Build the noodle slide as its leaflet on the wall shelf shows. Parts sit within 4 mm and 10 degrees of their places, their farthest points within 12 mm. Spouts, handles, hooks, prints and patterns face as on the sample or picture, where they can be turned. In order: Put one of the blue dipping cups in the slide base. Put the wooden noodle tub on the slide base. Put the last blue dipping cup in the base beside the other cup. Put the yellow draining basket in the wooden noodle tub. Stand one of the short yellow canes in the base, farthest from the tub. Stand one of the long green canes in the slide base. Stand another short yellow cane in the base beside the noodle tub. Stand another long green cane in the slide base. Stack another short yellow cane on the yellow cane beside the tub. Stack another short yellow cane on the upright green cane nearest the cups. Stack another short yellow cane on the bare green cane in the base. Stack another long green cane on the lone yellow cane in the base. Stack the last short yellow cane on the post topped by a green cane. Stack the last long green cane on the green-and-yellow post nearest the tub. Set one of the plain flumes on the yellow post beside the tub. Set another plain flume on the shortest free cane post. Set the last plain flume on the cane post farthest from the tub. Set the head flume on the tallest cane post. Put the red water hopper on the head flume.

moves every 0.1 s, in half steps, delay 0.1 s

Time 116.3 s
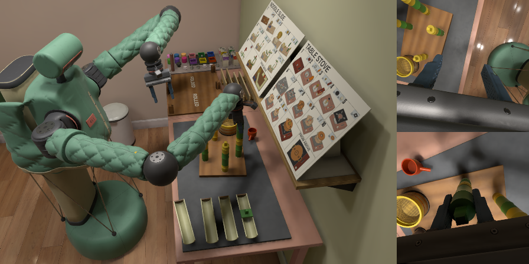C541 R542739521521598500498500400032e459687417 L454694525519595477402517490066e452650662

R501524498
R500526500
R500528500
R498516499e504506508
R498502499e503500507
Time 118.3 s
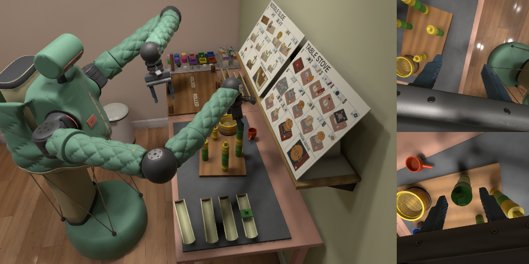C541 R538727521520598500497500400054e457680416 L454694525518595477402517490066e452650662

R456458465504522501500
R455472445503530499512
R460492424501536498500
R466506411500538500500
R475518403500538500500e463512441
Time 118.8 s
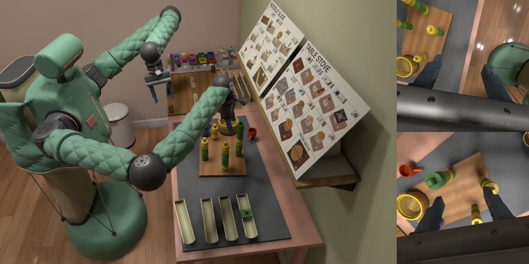C541 R528722506521598496470502405066e448678402 L454694525518595477402517490066e452650662

R480526402498540499500e462512442
R483532401498540499500e464520446
R487536406498538499500e468524454
R487540406497540501500
R489542407497540501500
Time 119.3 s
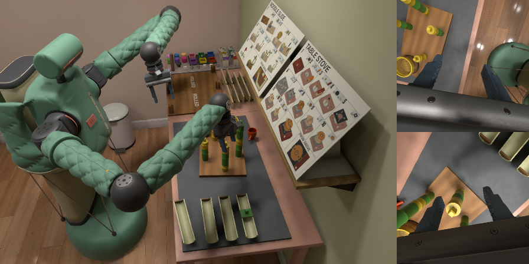C541 R524732480518598488438502422066e437681386 L454694524518596477402517490066e452650662

R490542408498538499500
R490546408498540499500
R491548411497540501500
R491552411497540501500e475522473
R492552412497538501500
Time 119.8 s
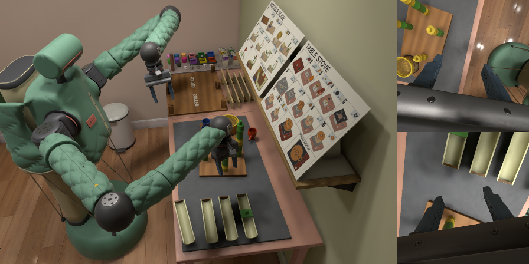C541 R521745456513597481414501448066e427688375 L454694524518596477402517490066e452650662

R492552412497538501500
R492552417497538501500
R492552419498538499500
R493546432498532499500
R495536448497526501500
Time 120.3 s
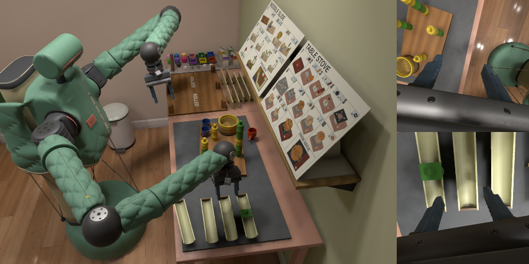C541 R520759434505597476402500479066e418695368 L454694524518596477402517490066e452650662

R497522466497518501500
R496512481500510500500
R497504491
hold
hold
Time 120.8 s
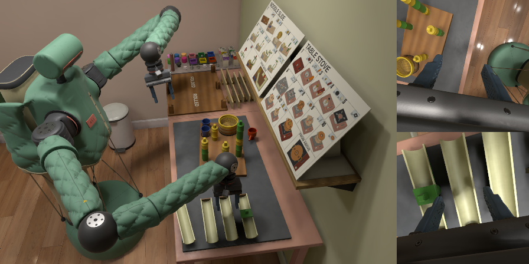C541 R519763428503597476401500488066e417697367 L454694524518596477402517490066e452650662

hold
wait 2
R498494506
hold
R499496504
hold
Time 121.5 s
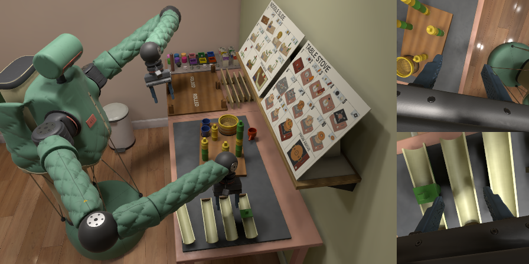C541 R519763429503597476401500488066e417696367 L454694524518596477402517490066e452650662

hold
R498506499498502499500
R498516496
R498534492e510510507
R499546487
R499548487
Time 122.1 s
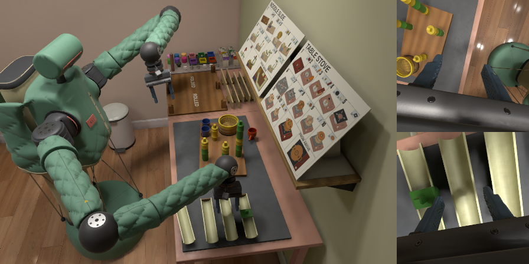C541 R520770427503597475401500489066e417698367 L454694524518596477402517490066e452650662

R500538490
R499526494
R499514497
hold
hold
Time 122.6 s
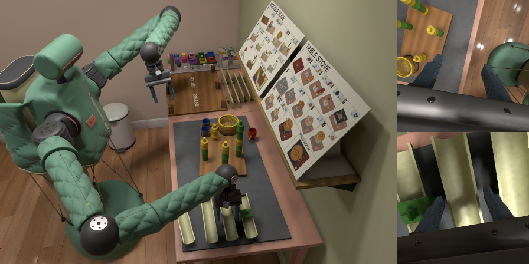C541 R520777425503597475401500489066e417701366 L454694524518596477402517490066e452650662

R498496503500500500460
R498498503500500500460
R499498502500500500460
R499496502500500500490
R497496501500500500490
R497486501500500500490
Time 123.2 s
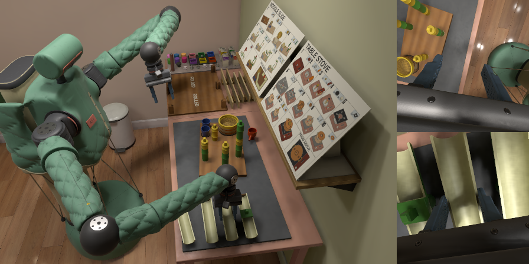C541 R520777425503597475401500489047e417701366 L454694524518596477402517490066e452650662

R499474502
R498456503
R497442508500496500500
R494422520498486499500
R491410535498474499500
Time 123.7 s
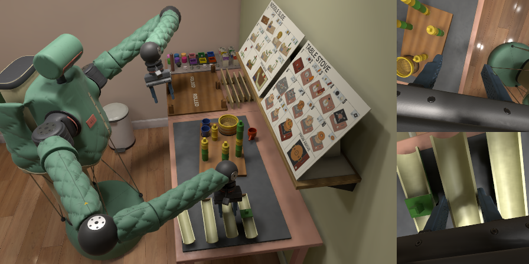C541 R520768426503597475401500487047e416697366 L454694524518596477402517490066e452650662

R487410547498466499500e509468508
R485422553499464502500e512470511
R484428562498460499500e518470517
R484438566498460499500
R482442568498462499500
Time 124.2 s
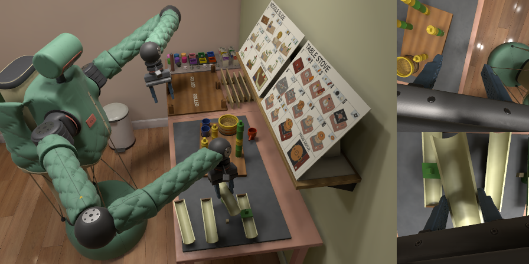C541 R517748439512596476410501456047e417689367 L454694524518596477402517490066e452650662

R483442571498462499500
R482448575498460499500
R481452577498460499500
R482458575498460499500
R484460579500460500500e531482529
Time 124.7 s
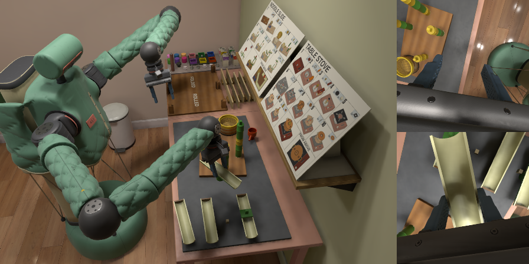C541 R512735458521596481431500427047e421684372 L454694524518596477402517490066e452650662

R486464580500462500500e531482529
R485468582501462498500e533484533
R487474583501460498500
R487476583501460498500
R487482583501462498500
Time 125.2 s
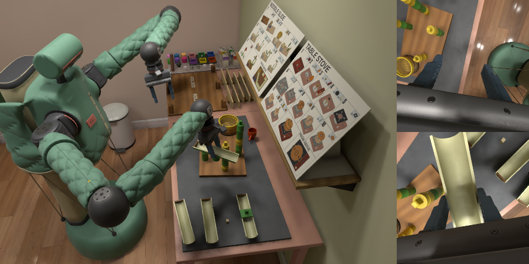C541 R510728479527596490461501408047e428679379 L454694524518596477402517490066e452650662

R488484584500462500500
R490490588500460500500
R492494586500460500500e541502543
R493500588500460500500e542500546
R496502587500462500500
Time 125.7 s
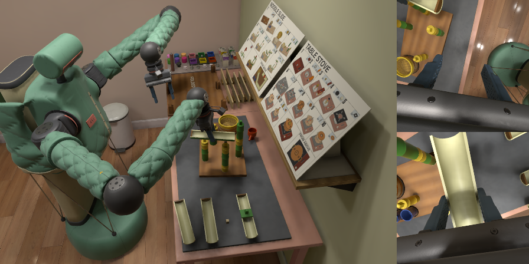C541 R508725501529596500496501400047e438678389 L454694524518596477402517490066e452650662

R498508588500462500500
R499514587502462501500
R501520590501460503500
R502522589499462502500e548518564
R504526590499462502500e547520566
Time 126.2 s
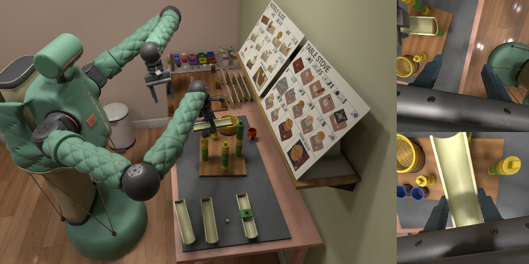C541 R508730524526596510531501405047e450681403 L454694524518596477402517490066e452650662

R505530591499460502500e546524568
R507534589499460502500
R507534585499462502500
R507530571500470500500
R505526557498476499500
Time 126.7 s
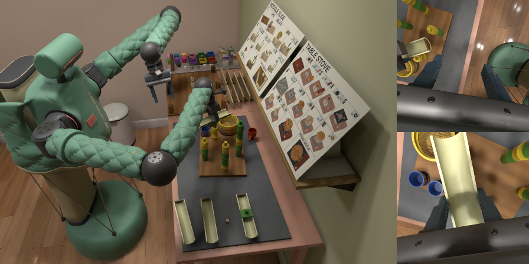C541 R511739547519597516562501421047e460686420 L454694525518596477402517490066e452650662

R503516538498482499500
R501506523500488500500
R499502509
hold
hold
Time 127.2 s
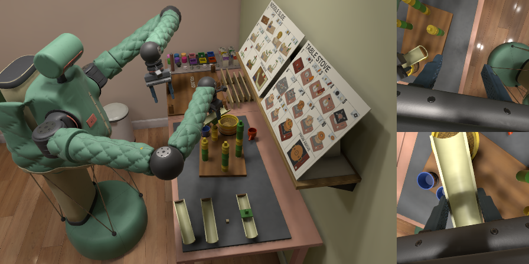C541 R512743555518597518571500429047e463688425 L454694525518595477402517490066e452650662

hold
hold
hold
R498496496
R497498493
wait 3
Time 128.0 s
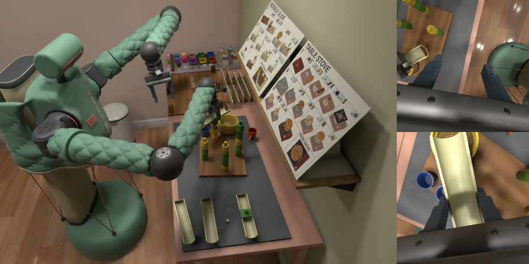C541 R512743554518597518570500429047e462688424 L454694525518595477402517490066e452650662

R497504501498500499500
R497514501
R497526501
R498530499
R498526499
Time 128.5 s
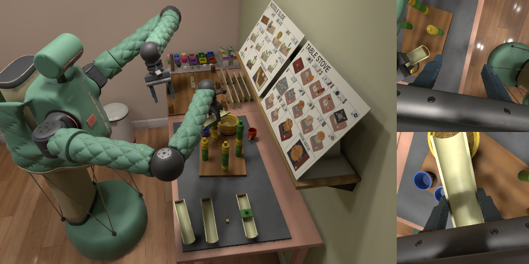C541 R512748554518597517570499429047e463691425 L454694525518595477402517490066e452650662

R498520499
R498522499
R498524499
R500524500
R500522500
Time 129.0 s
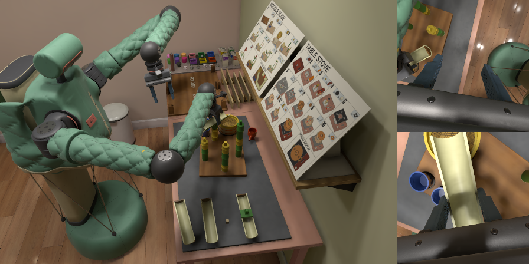C541 R512751554518597517570499429047e463693425 L454694525518595477402517490066e452650662

R500526500
R500528500
R500516500e502508504
R498502499
R498498499
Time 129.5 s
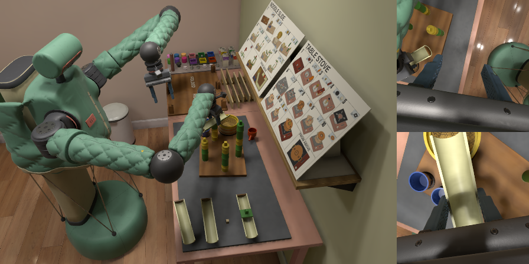C541 R512751554518597517570500429047e463692425 L455694525518596477402517490066e452650662

hold
hold
hold
R498498499498500499519
hold
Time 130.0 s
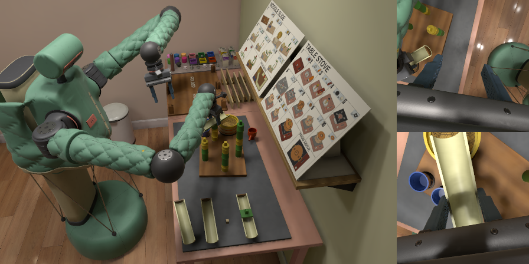C541 R512751554518597517570499429047e463692425 L454694525519595477402517490066e452650662

hold
hold
R497496498
R495486497
R492474494
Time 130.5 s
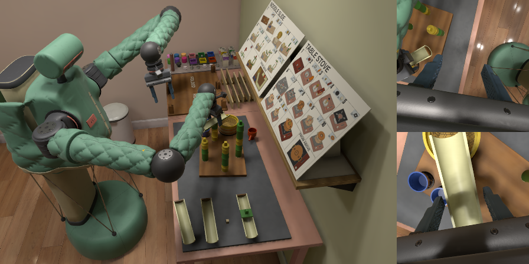C541 R511751554518597516570499429066e463691425 L454694525518595477402517490066e452650662

R487458487501504498500
R485448475501510498500
R482450456502520501500
R478462441502528501500
R477470428502534501500
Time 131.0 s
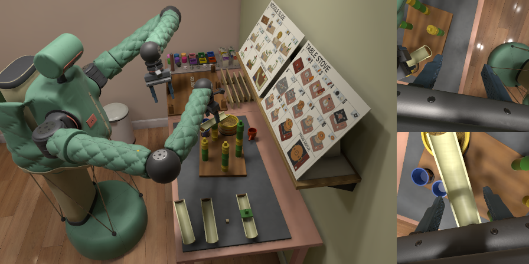C541 R508740546520597515561499420066e459686417 L454694525518595477402517490066e452650662

R475476420500538500516
R475484417500538500500e464490439
R474490414502538501500e461494437
R473494411502538501500e460500438
R474498414500538500500e460504441
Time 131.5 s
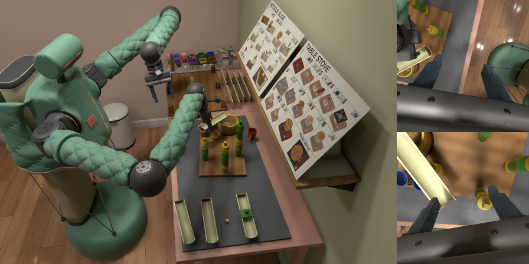C541 R501737524524597508530501405082e448682400 L454694525519595477402517490066e452650662

R474500414500538500500e460506446
R473502411499540502500e456508441
R475506413499538502500e457510446
R475508417500536500500e456514448
R476510418500538500500e455512449
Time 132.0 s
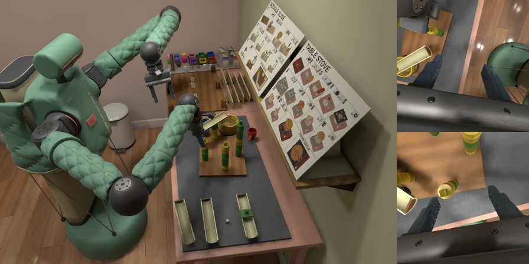C541 R495738501525597500496501400082e435683384 L454694524518596477402517490066e452650662

R475512417500540500500e454514451
R476514418499538502500e454512454
R475516417499538502500
R475518420500538500500
R475520420500538500500
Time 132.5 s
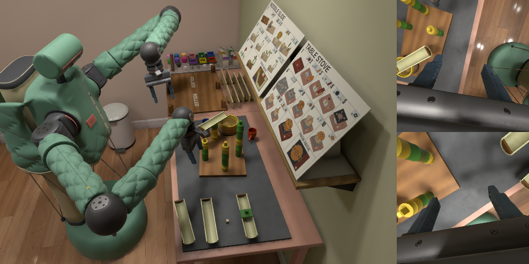C541 R488743479523597491461501408082e420686371 L454694524518596477402517490066e452650662

R477520421499538502500
R477520421497538501500
R477522421498538499500e451516466
R477524424500538500500e451514469
R476526423499538502500
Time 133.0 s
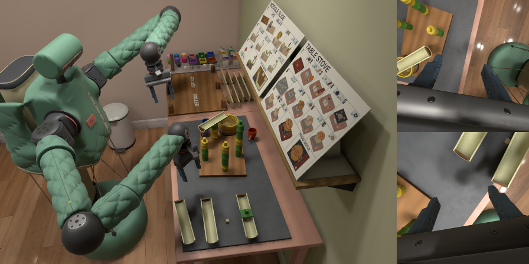C541 R482750458519597484431501427082e405691360 L454694524518596477402517490066e452650662

R477526424499538502500
R477528421500538500500
R477530424500538500500
R478528426497538501500
R478528429497536501500
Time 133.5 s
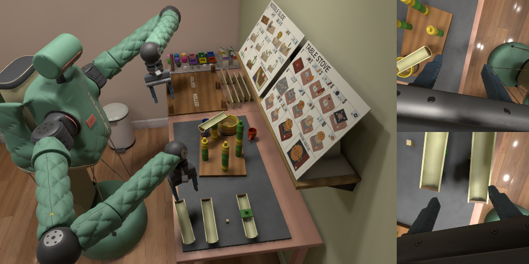C541 R476758437511597478411500455082e390697352 L454694524519596477402517490066e452650662

R481524439500530500500e463510487
R485520451500524500500
R490512469500518500500
R492506483500510500500
R496500492
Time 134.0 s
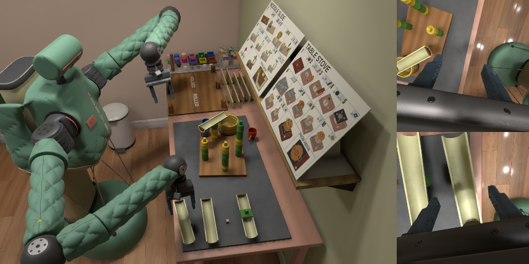C541 R473763426507597477404500473082e382699349 L454694524518596477402517490066e452651662

hold
hold
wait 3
R498496506
hold
hold
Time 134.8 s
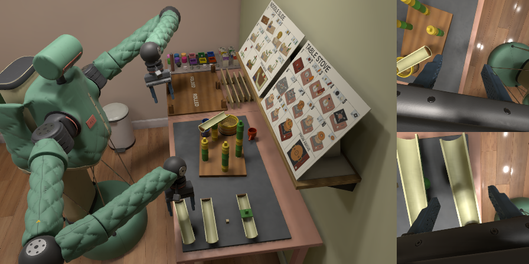C541 R473763426507597477404500473082e382699349 L454694524518596477402517490066e452651662

hold
R500506500498502499500
R499518497
R500536493
R501548488
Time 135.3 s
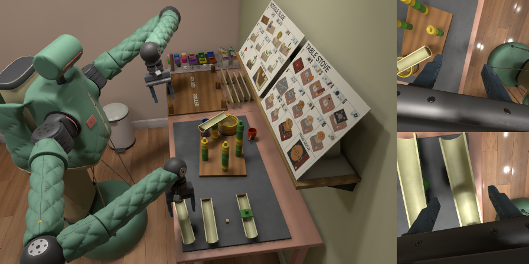C541 R473768425507597476403500474082e382700349 L454694524518596477402517490066e452651662

R502546489
R501538491
R502526494500500500500
R499514497
hold
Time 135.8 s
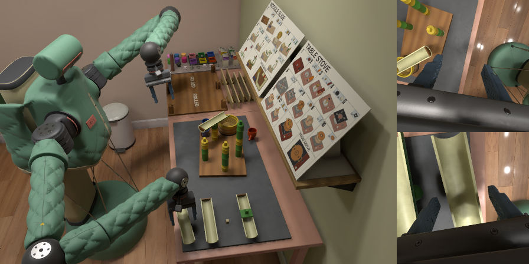C541 R474777422506597476403500474082e381703349 L454694524518596477402517490066e452651662

hold
R499496502500500500460
R499498502500500500460
R499498502500500500460
R499496502500500500460
R499496502500500500460
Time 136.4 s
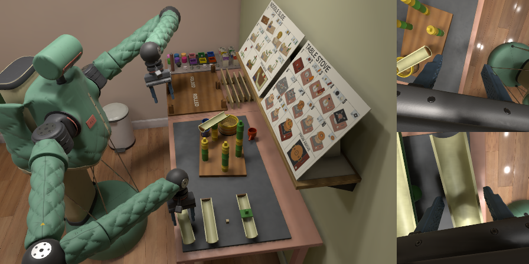C541 R474778422506597476403500474048e381703349 L454694524518596477402517490066e452651662

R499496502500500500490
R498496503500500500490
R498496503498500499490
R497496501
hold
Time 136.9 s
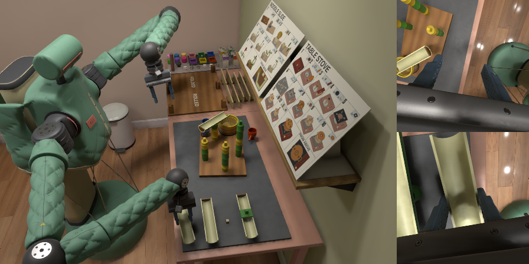C541 R474778422507597476403500474047e382703349 L454694524518596477402517490066e452651662

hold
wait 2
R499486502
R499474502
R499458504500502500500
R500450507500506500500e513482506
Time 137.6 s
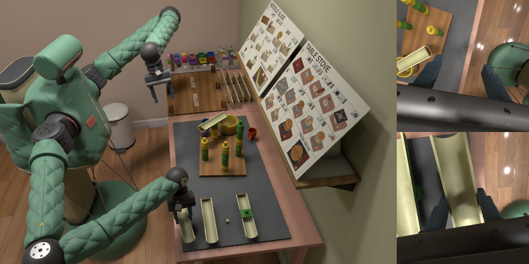C541 R474773422506597476403500475047e381702348 L454694524518596477402517490066e452651662

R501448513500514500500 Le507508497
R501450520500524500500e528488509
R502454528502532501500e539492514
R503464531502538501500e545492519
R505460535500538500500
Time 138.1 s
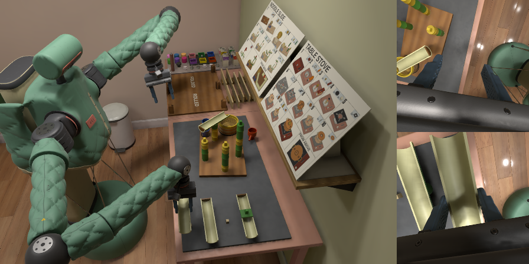C541 R475762427500597476400500497047e387698351 L454694524518596477402517490066e452651662

R506462538500540500500
R504466537500540500500
R503470538500538500500
R503470541500540500500
R504472539500538500500
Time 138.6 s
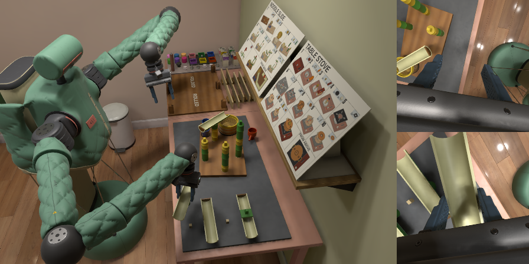C541 R477754437492597477406500533047e397695356 L454694524518596477402517490066e452651662

R506472541500538500500
R506474541500540500500e542486524
R505474542500540500500e542482527
R506476541500538500500
R506476541500538500500
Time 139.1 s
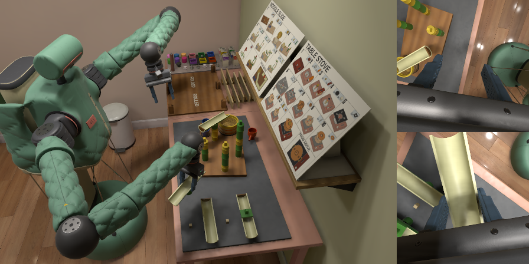C541 R479748447484597482423500564047e407691361 L454694524518596477402517490066e452651662

R506476541500540500500
R506476541500540500500
R506478541500540500500
R505480542500540500500
R505480542500540500500
